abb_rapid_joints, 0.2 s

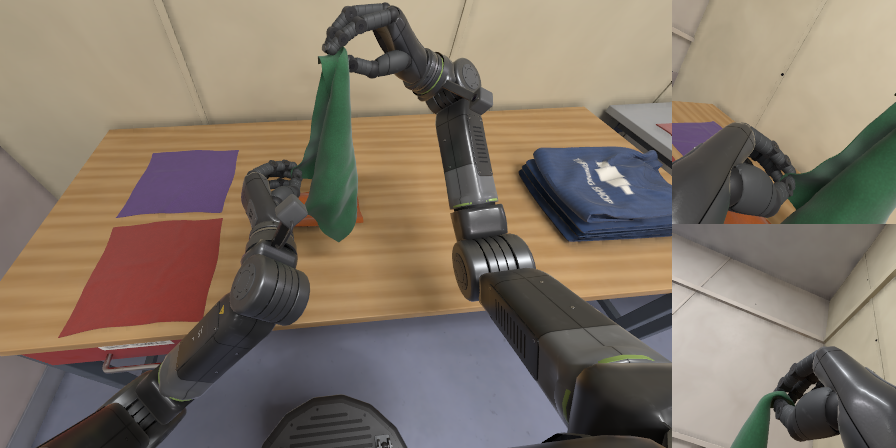R joints 55 9 -7 73 129 -77 -47, 494 -52 1236, -27 95 -15, 11 18 98, 0, tips 16 47 121, 21 60 126, 4 57 124, -13 54 122, -28 56 109. L joints 25 11 -51 131 -42 -80 115, 465 22 1068, 80 -53 -26, -59 -77 -25, 0, tips 16 -45 122, 21 -57 125, 4 -56 124, -13 -51 122, -28 -53 110. Torso joints 303. Base. Head -6 49. Camera 86 -8 1388, 63 -7 -77, -10 -99 0
T_ROB_R: MoveAbsJ [54.9,8.9,-7.3,73.4,129.4,-77.5,-46.8], vmax, fine, tool0;
T_ROB_R: g_MoveTo 0.0;
T_ROB_R: Set_thumb [15.9,46.9,120.8];
T_ROB_R: Set_index [21.5,60.0,125.6];
T_ROB_R: Set_middle [3.8,57.4,124.2];
T_ROB_R: Set_ring [-12.8,54.5,121.6];
T_ROB_R: Set_little [-28.1,56.2,109.0];
T_ROB_L: MoveAbsJ [25.1,11.0,-50.6,130.7,-41.8,-80.3,115.0], vmax, fine, tool0;
T_ROB_L: g_MoveTo 0.0;
T_ROB_L: Set_thumb [15.9,-45.4,121.6];
T_ROB_L: Set_index [21.4,-57.2,125.4];
T_ROB_L: Set_middle [4.2,-55.5,124.2];
T_ROB_L: Set_ring [-12.7,-51.3,121.8];
T_ROB_L: Set_little [-27.5,-53.5,109.7];
Set_torso [302.6];
Set_base [0.0,0.0,0.0];
Set_head [-5.8,48.6];

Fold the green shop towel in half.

T_ROB_R: MoveAbsJ [50.4,10.1,-4.9,79.1,126.2,-72.6,-40.4], vmax, fine, tool0;
T_ROB_R: Set_thumb [17.9,59.5,115.0];
T_ROB_R: Set_index [20.4,47.4,121.4];
T_ROB_R: Set_middle [4.1,53.5,122.4];
T_ROB_R: Set_ring [-12.8,54.4,121.7];
T_ROB_R: Set_little [-28.0,56.2,109.0];
T_ROB_L: MoveAbsJ [27.9,14.0,-48.2,133.2,-34.7,-81.7,108.6], vmax, fine, tool0;
T_ROB_L: Set_thumb [17.2,-58.3,116.1];
T_ROB_L: Set_index [19.8,-44.1,120.3];
T_ROB_L: Set_middle [4.7,-52.3,122.8];
T_ROB_L: Set_ring [-12.7,-51.2,121.8];
T_ROB_L: Set_little [-27.4,-54.2,109.7];
